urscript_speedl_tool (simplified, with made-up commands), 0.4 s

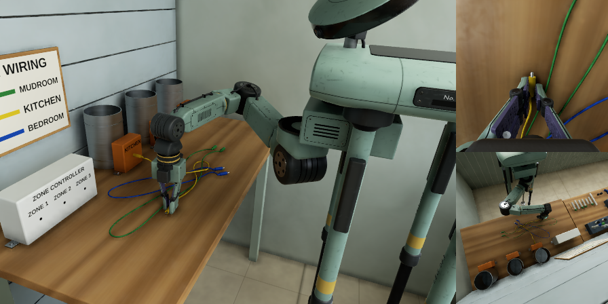R -144 573 829, 0 100 0, -97 0 23, 10. Base. Camera 1432, 2 43 90, 100 -5 0

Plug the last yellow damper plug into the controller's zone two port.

speedl(in_tool([0.068, 0.081, -0.126, -0.63, 0.22, 0.57]), a=5)
rq_move(254)
set_base([0.000, 0.000, 0.000])
